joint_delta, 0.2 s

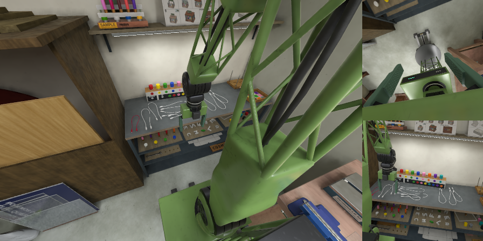R joints 3 0 147 0 32 0, 396 -18 330, 0 0 -100, -6 -100 0, 104. Torso joints 726. Base. Camera 18 169 790, 67 -23 -71, -32 -95 0

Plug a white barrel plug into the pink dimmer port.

R500495495500510500500 T475
